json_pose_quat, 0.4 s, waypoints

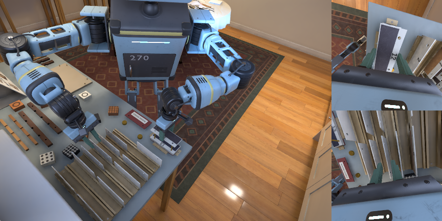R 514 -244 96, 7 32 -95, 70 -69 -18, 24. L 471 56 73, 0 -1 -100, 70 -71 1, 57. Base. Camera 993 -70 767, -69 14 -71, 12 99 8
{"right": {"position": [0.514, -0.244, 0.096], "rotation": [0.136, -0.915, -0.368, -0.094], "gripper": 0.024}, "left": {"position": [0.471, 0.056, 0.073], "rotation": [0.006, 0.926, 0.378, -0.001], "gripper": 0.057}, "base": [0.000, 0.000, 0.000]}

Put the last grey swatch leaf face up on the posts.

{"right": {"position": [0.517, -0.287, 0.089], "rotation": [0.066, -0.913, -0.371, -0.158]}, "left": {"position": [0.471, 0.056, 0.071], "rotation": [0.001, 0.926, 0.378, -0.001], "gripper": 0.051}}
